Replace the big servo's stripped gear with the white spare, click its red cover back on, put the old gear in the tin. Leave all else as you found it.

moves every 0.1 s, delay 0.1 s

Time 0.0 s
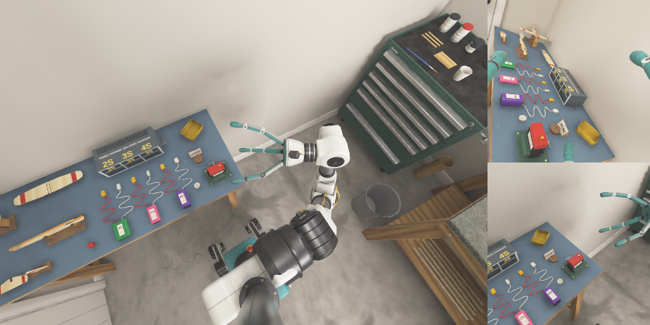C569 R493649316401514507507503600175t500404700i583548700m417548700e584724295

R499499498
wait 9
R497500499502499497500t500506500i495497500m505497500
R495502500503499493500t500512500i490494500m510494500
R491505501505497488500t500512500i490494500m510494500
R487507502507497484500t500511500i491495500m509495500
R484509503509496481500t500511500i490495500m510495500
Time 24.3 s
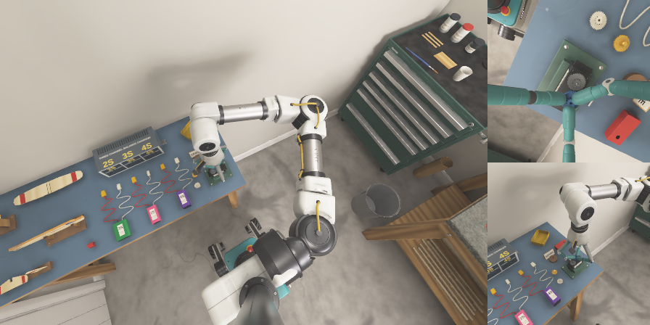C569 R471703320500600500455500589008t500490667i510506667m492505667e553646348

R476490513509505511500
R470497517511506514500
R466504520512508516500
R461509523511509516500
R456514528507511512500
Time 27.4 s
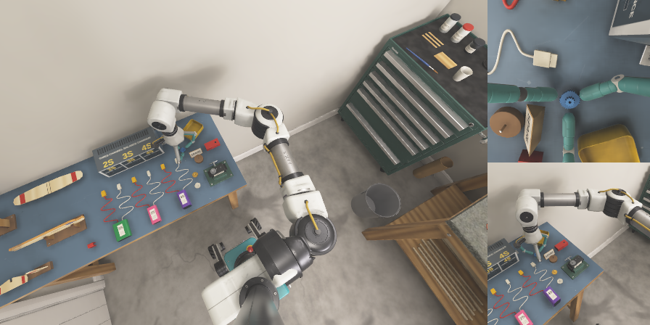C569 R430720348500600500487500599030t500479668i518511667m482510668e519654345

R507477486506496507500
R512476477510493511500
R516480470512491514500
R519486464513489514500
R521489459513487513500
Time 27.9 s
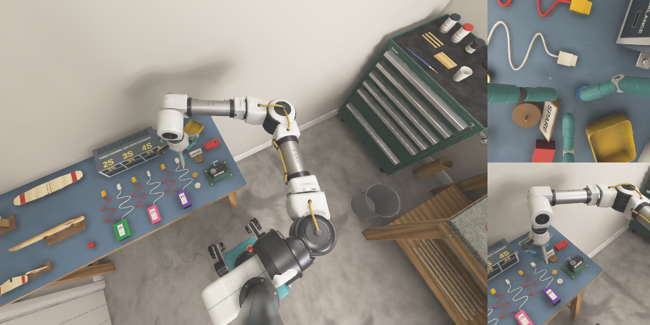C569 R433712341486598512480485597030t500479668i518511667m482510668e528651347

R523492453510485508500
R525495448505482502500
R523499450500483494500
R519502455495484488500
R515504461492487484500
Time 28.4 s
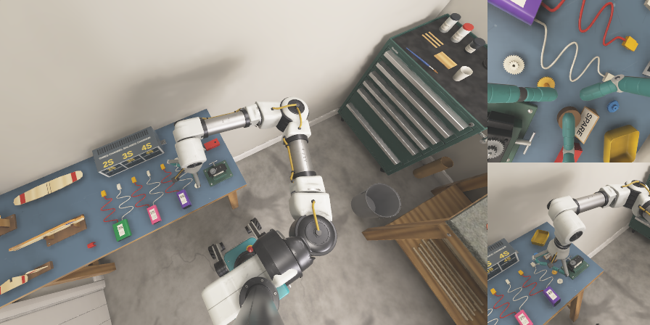C569 R442710322476596517459474588030t500479668i518511667m482510668e538649349

R513507466490489482500
R511511471490491483500
R509515477492492486500
R505513485494495491500
hold
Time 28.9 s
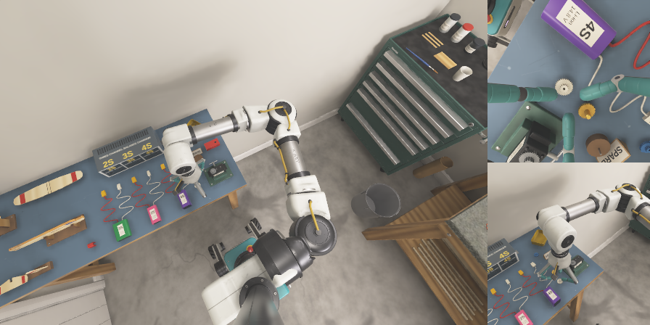C569 R449715308498600502443497582030t500479668i518511667m482510668e529651347

R501503496499499498500
Re501498500
hold
hold
hold
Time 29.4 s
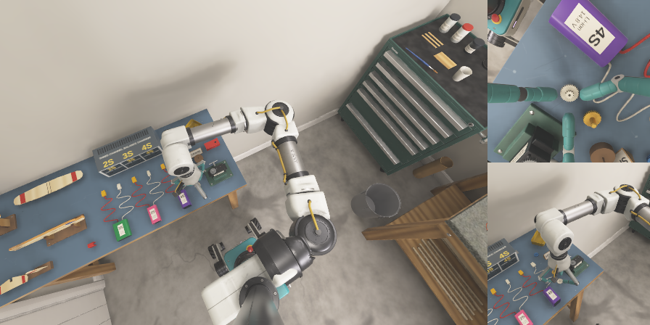C569 R449717307500600500441500581030t500479668i518511667m482510668e527652347

R499507500
R499516500
R499519499
R499515499
R499508499
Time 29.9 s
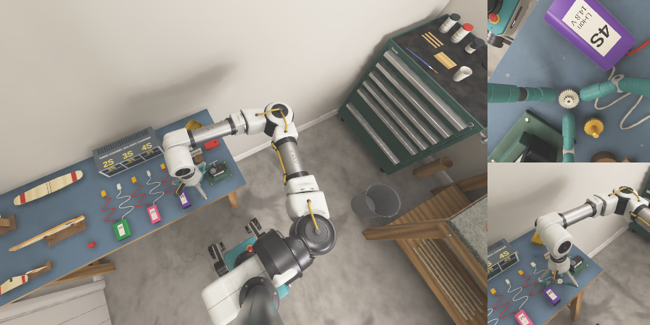C569 R449722307500600500441500581030t500479668i518511667m482510668e527654347

hold
hold
R500500499
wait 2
Rt500505500i496498500m504497500
hold
Ri496498500m505498500
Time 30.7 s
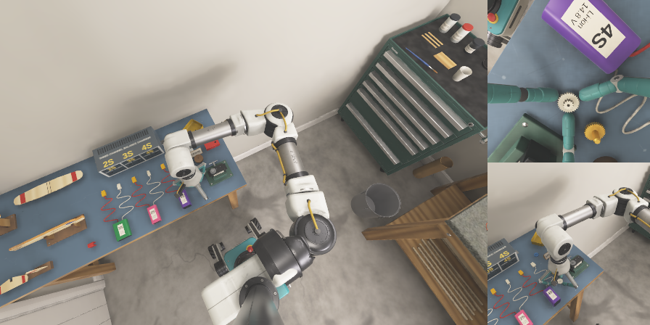C569 R449723307500600500441500581025t500482667i517510667m484509668e527655347

Rt500504501i496497500m505498500
Rt500501500i498499499m502499499
Rt500503498i496498497m504497497
Rt500505496i493496495m507496495
Rt500506497i493496496
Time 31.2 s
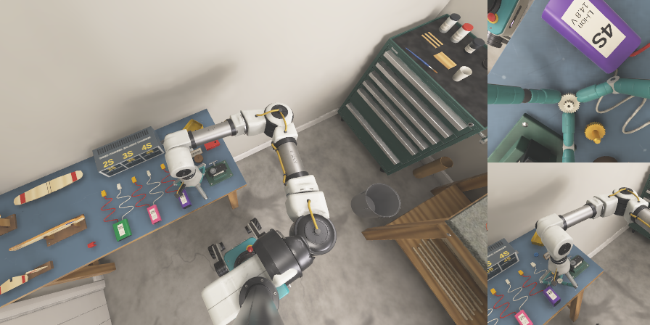C569 R449723307500600500441500581019t500484667i514508667m486508667e527655347

R500497498
R500493498
R500483499501501502500m506496497
R501471499503502505500
R504458499505504509500
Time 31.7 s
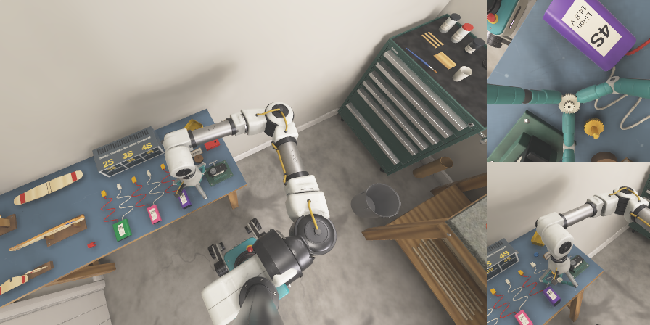C569 R449720307499600501442499581018t500485666i514508667m487508667e528654347

R507448500507506513500
R513444503507508513500
R518445507506508510500
R525457513503508504500
R530474518500508499500
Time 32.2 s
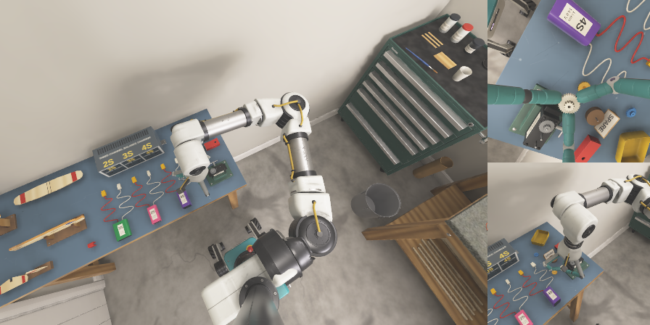C569 R453698310483598511452482586018t500485666i514508667m487508667e537644349

R534496523496508493500
R535516525492508489500
R530528523491507487500
R522531516492505489500e520516500
R513524509495503493500
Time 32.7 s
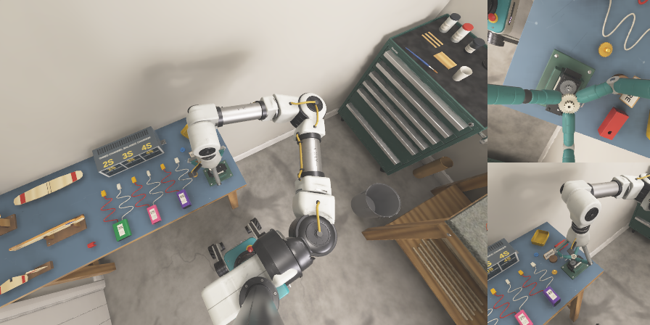C569 R468701319496600504461495592018t500485666i514508667m487508667e550644348

R506514503
hold
hold
hold
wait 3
R499498498i493497497m506495496
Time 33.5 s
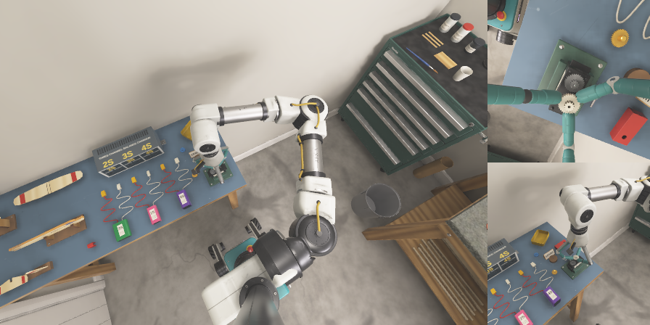C569 R470706321500600500462500593018t500485666i514508667m487508667e553647348

hold
hold
hold
R500500498t500506496i492495496m508495496
R500501498t500511493i487492492m513492492
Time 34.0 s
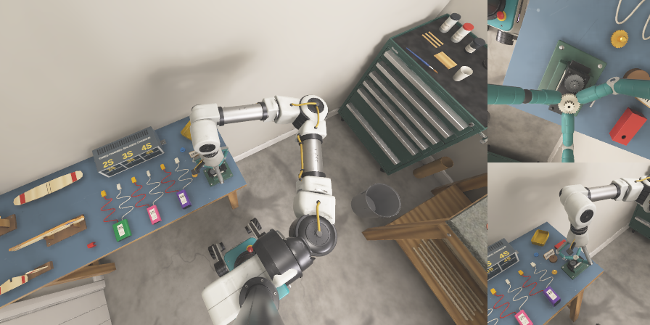C569 R470706321500600501462499593018t500485666i514508667m486507667e553647348

R500503498t500513492i485491491m515491491
R499505498t500512493
Rt500511494m516491490
hold
hold
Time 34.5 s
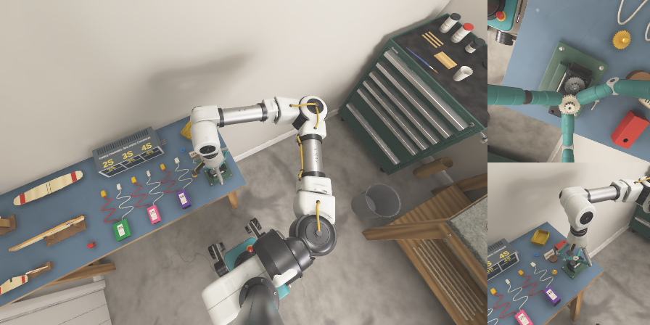C569 R470707320500600500462500593017t500486665i513509666m486507666e553648348

R500499499
hold
hold
R500502499
R500505499
R500505499
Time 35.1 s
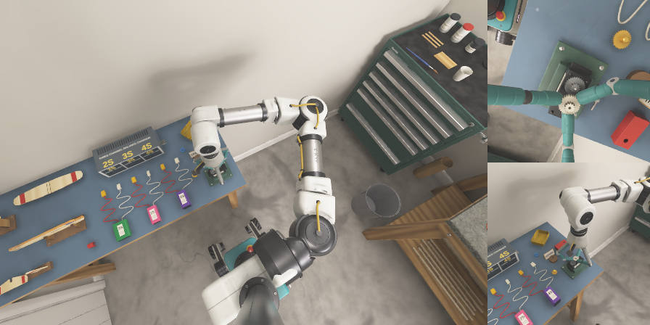C569 R470708320500600501462499593017t500486665i513508666m487507666e553648348

hold
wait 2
Rt500508496i488493494m512493494
Rt500503499i496497499m504497499
Rt500499500i500500501m500500501
Ri501501500m499500500
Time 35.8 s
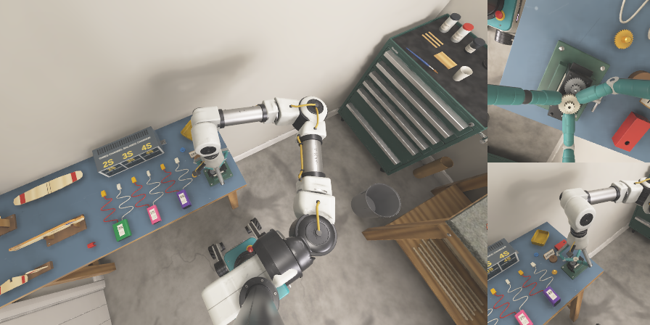C569 R470709321500600501462499593018t500485665i514508667m487507666e553648348

Rt500499499i501501499m499501499
Rt500498499i501501499m498501499
Ri502501499
R499499498t500498500m498501500
R499498498t500500501m499500500
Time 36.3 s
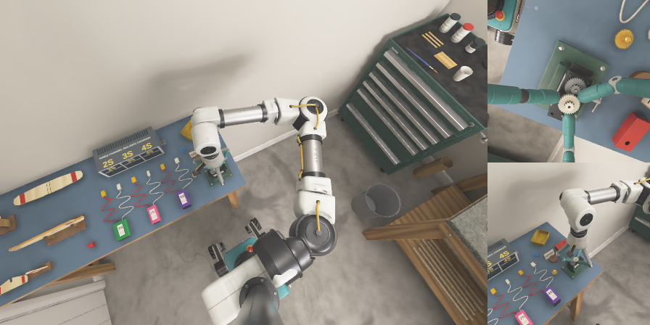C569 R470709320500600501462499593023t500482665i516510666m485509666e553649348

R499493498t500501500
R498486498t500500501m499500500
R492480497504500504500
R482479496507500509500t500498501i501500501m499501501
R467488494510500512500t500498501m499501501
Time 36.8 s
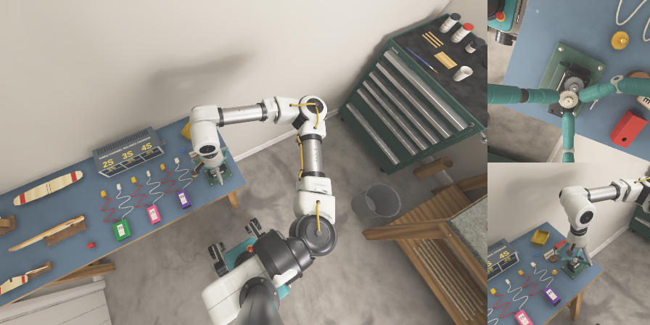C569 R469706320499600501462498593026t500481666i517510666m483509666e552647348

R455500492509500512500t500498501
R448514493502500504500
R449524495495500495500t500499501
R461530498491500489500
R475529499492500489500
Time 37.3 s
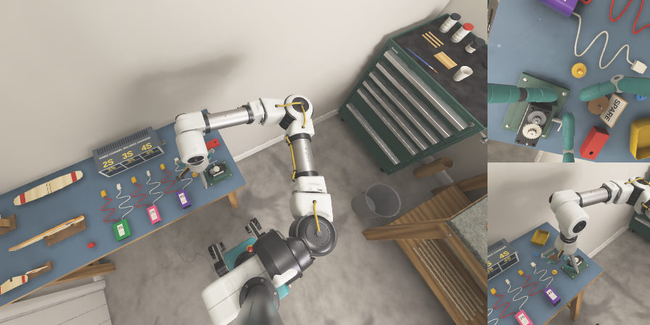C569 R451707319490599508463489592028t500479667i518510667m482510667e538647349

R489519499495500493500
hold
hold
hold
hold
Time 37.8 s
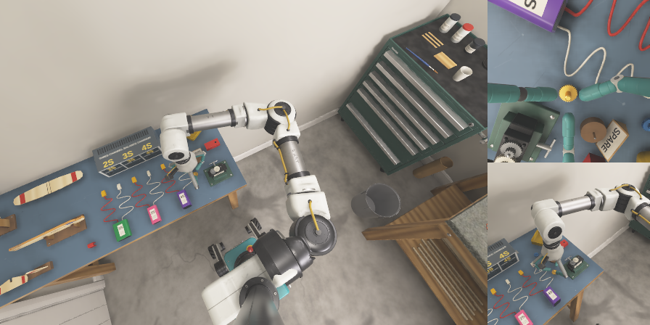C569 R446715318500600500462500593029t500479668i518510667m482510667e529651347

hold
R500505499
R500511499
R500515499
R500514499
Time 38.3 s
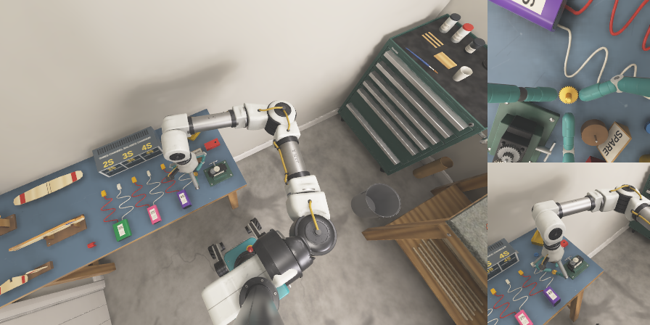C569 R446717319500600500462500593029t500479668i518510667m482510667e529652347

R500511499
R500508499
hold
R499502498
hold
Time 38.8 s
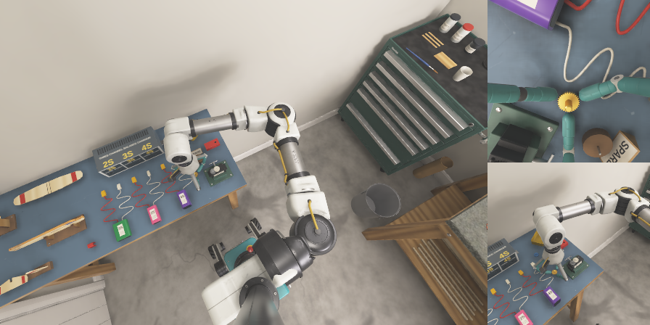C569 R446722319500600500462500593029t500479668i518510667m482510667e529655347

hold
R500499499
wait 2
Rt500503500i498499501m502499501
Rt500505500i496498501m504498501
Rt500505500i496498500m504498500
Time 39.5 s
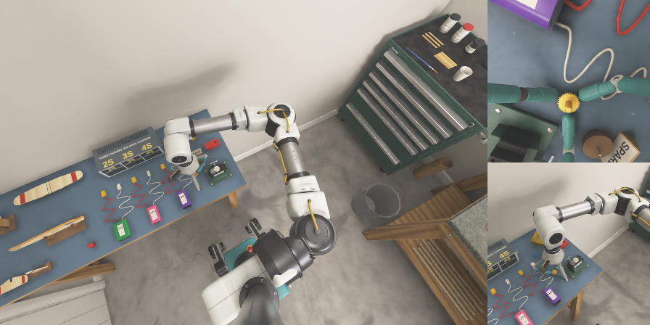C569 R446722319500600500462500593026t500480668i517510668m483510668e529655347

Rt500505500i495497500m505497500
Rt500501500i499500500m501499500
Rt500502498i497498498m503498498
Rt500505497i494496496m506497496
Rt500507496i492495495m508496495
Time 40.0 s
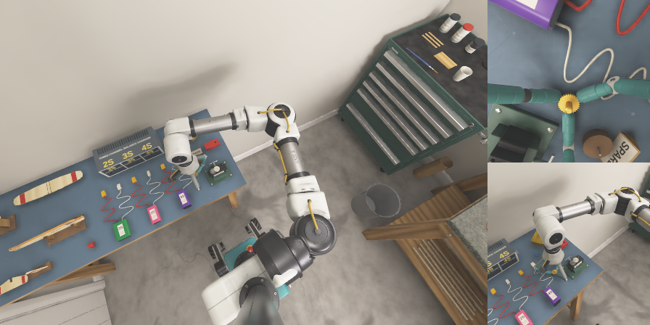C569 R446722319500600500462500593020t500484667i514508668m486508668e529655347

hold
R499495498
R500490498t500505497
R502480498502503504500
R506472498505506508500
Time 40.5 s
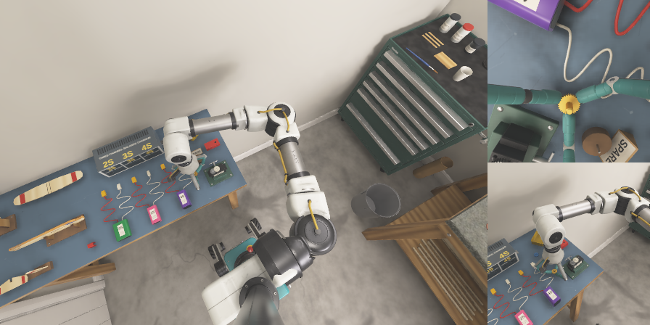C569 R446720318500600501462499593018t500485667i514508667m487508667e529654347

R512467499507509511500
R518466499508511513500
R527468500507513512500e542483502
R535470502505516509500
R540476504500517503500
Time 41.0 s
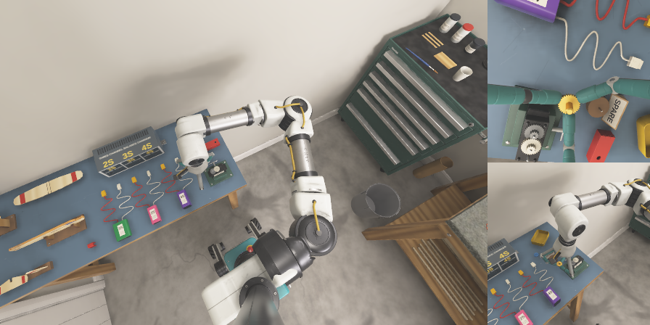C569 R452707319484598512478485596018t500485666i514508667m487508667e541648349

R541483506495517496500
R538491506491514491500
R534498506489512488500
R528505505490510489500
R521510503492507491500
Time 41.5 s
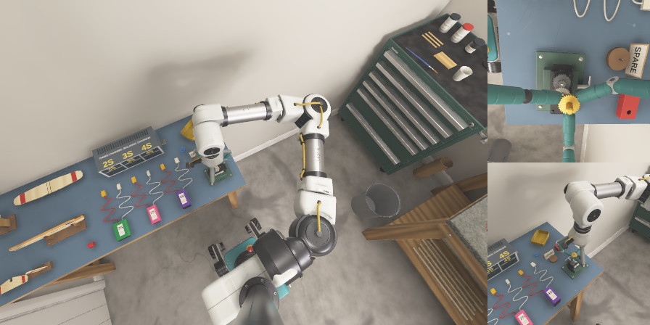C569 R469702322493600506500494600018t500485666i514508667m487508667e554645348

R513509502495504494500
R505504500498502497500
hold
hold
R499501498t500506497i490495494m509494495
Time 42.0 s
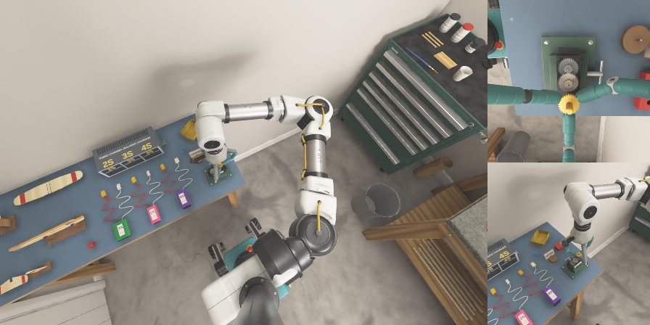C569 R474705323500600500505500600018t500485666i514508667m487508667e557647348

R499503498t500511494i485492491m514491492
R499505498t500513493i484491490m516490490
R500505498m516491490
Ri485490491
hold
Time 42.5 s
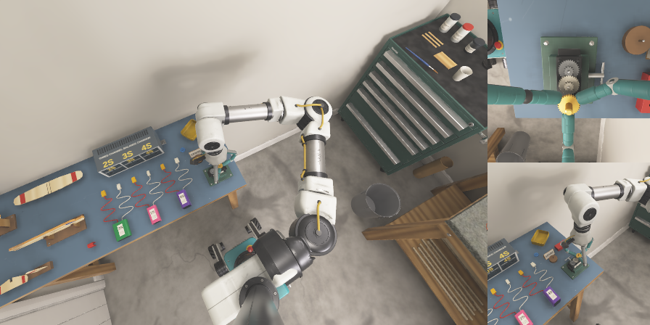C569 R474707322500600500505500600017t500486666i513508666m487507666e557648348

R499500499
hold
hold
hold
R500502498
R500505498
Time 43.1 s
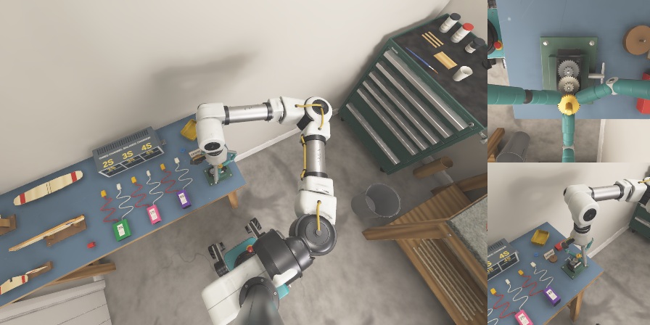C569 R474707322500600500505500600017t500485666i513508666m487507666e557649348

hold
R499502499
hold
hold
hold
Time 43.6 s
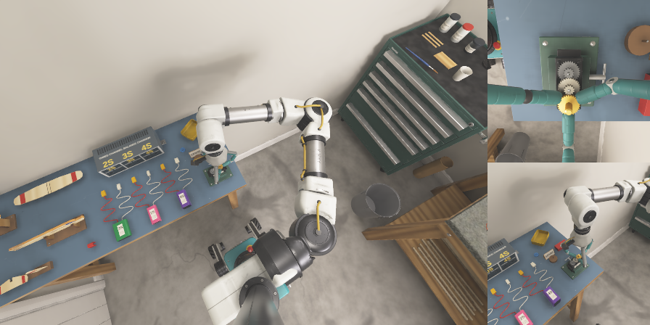C569 R474709322500600500505500600017t500485666i513508666m487507666e557649348

Rt500509495i489493494m513494493
Rt500503498i496497498m505498498
Rt500499500i500500501m500500501
Rt500499500i501501500m499500500
Rt500499500m499500500
Rt500498499i502501499m499501499
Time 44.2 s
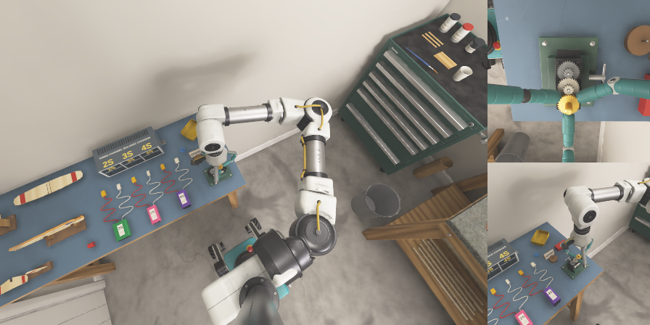C569 R474709322500600500505500600021t500483667i514509667m485508667e557649348

R500499498t500494500i505502500m495503500
Rt500488501i511506501m489507500
hold
Rm494503500
Rm499501500
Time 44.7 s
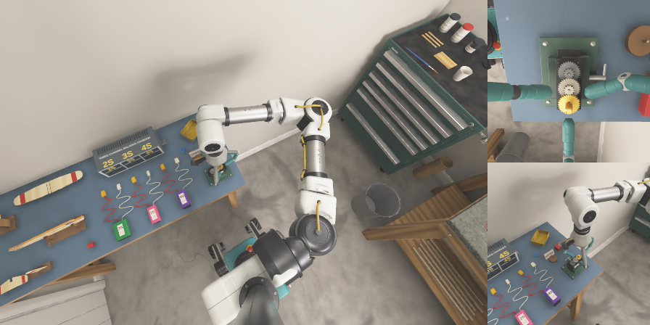C569 R474709322500600500505500600045t500471667i525514667m474515667e557649348

hold
R500498499
R500495499
R500491499
R499485499
R499480499501500501500
R498476503504497503500
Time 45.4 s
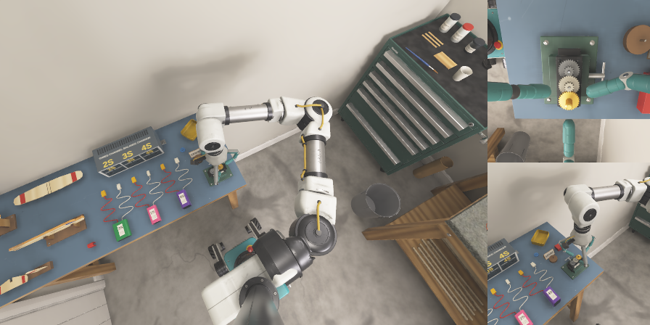C569 R474706322500600500505500600046t500471667i525515667m474515667e557648348

R497476509507494506500
R494482516511491509500
R492492523513490510500e521493496
R490501528514488510500e523500496
R489507531514486508500e520504496
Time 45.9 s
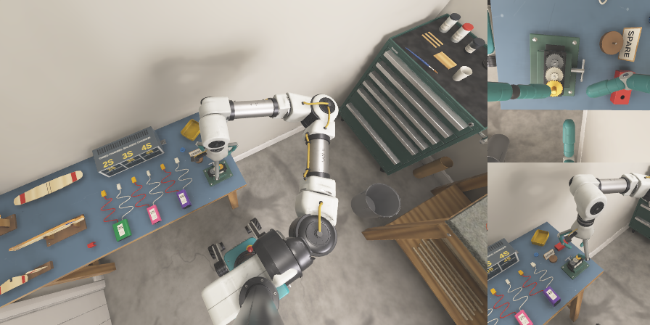C569 R472699328490599511497489599046t500471667i525515667m474515667e561644347

R487514535511484503500e512509498
R485518538506483498500e503510500
R484520538500483493500e490509502
R484520535494485490500
R486520530490487488500
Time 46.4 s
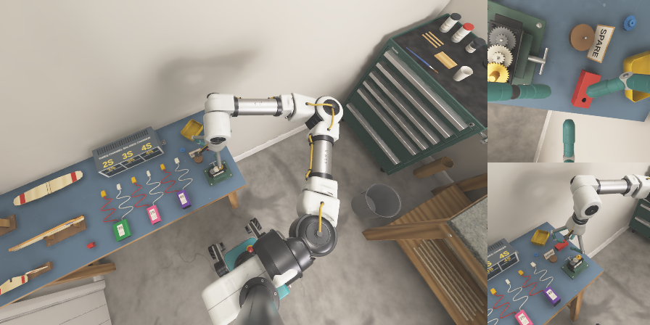C569 R466704345484597519474477594046t500471667i525515667m474515667e563646347

R487520526488488487500
R490520521489490489500
R492520515492492492500
R496514508495496496500
R498506503498498498500
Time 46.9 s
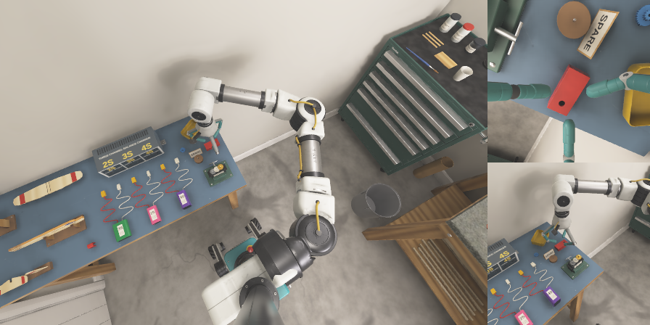C569 R462714355499600502456498590046t500471667i525515667m474515667e551650348

hold
hold
hold
R500504499
R500509499
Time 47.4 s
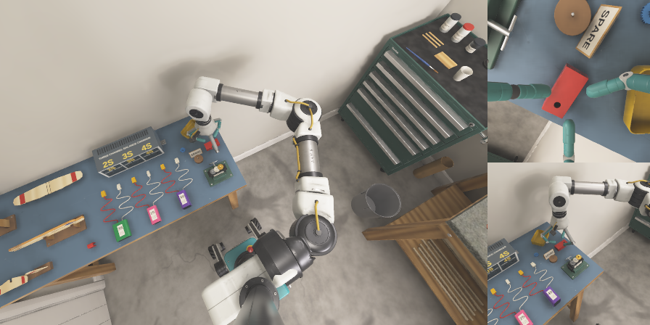C569 R462716356500600500454500589046t500471667i525515667m474515667e549651348

R500512499
R500511499
R500509499
R499507499
R499504499
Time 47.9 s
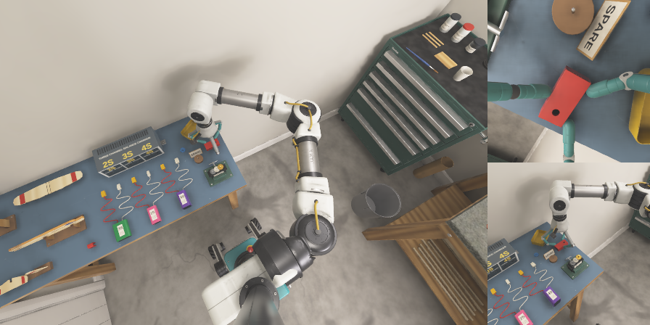C569 R462721356500600500454500589046t500471667i525515667m474515667e550653348

hold
hold
R500499498
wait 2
Rt500505500i496497500m505497500
Rt500511500i491494500m510494500
Rt500503499i496498499m503498499
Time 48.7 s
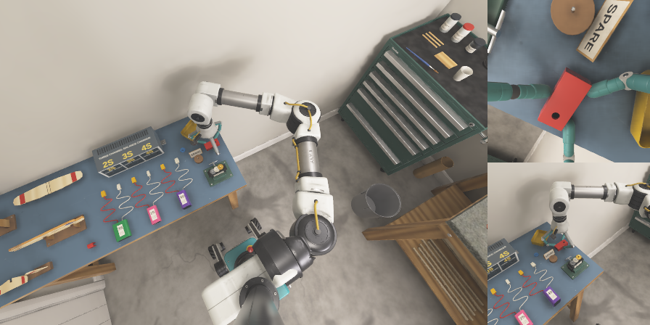C569 R461722356500600500454500589044t500472667i525514667m475515667e550653348

Rt500513491i485491491m514491491
Rt500524483i475483481m524483481
Rt500529479i472481478m528481478
R500496499t500528482i481481485m520482485
R500493499t500533480i489480493m512480492
